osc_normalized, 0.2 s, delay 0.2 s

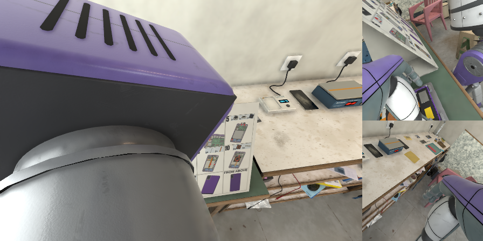R 355 -11 1254, 0 0 -100, 100 0 0, 96, tips 15 -12 123, 21 106 124, 4 106 125, -13 107 122. L -147 291 895, -6 -27 -96, -98 22 0, 47, tips 14 -3 124, 15 -87 125, 6 -44 74, -10 -40 66. Base. Head 70 50. Camera 75 73 1385, 22 61 -76, 94 -34 0

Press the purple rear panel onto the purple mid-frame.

[0.000, 0.000, 0.000, 0.000, 0.000, 0.000, -1.00, 0.000, 0.000, 0.000, 0.000, 0.000, 0.000, 0.000, 0.000, 0.000, 0.000, 0.000, 0.000, 0.010, 0.010, 0.025, 0.000, 0.000, 0.000, 0.15, 0.001, 0.033, 0.000, 0.001, -0.035, 0.000, 0.000, 0.000, 0.000, 0.000, 0.000, 0.000, 0.000, 0.000, 0.000, 0.000, 0.000]
